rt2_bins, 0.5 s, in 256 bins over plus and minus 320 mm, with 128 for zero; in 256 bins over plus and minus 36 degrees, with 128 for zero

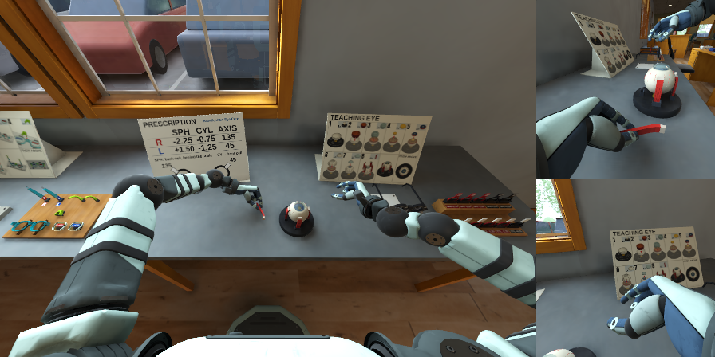R 496 -234 167, 46 63 -63, 82 -57 3, 18, tips 13 18 105, 13 61 106, 5 37 62, -8 34 55. L 515 36 42, -58 -45 -68, -62 78 1, 0, tips 12 -32 104, 14 -45 105, 5 -37 55, -8 -34 49. Base. Head 0 49. Camera 133 -1 647, 66 0 -75, 0 -100 0

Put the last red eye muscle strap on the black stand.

0 131 147 141 136 98 192 197 128 128 128 128 128 128 128 128 128 128 128 128 129 126 154 129 193 153 254 128 128 128 128 128 128 128 128 128 128 128 128 128 128 128 128 128
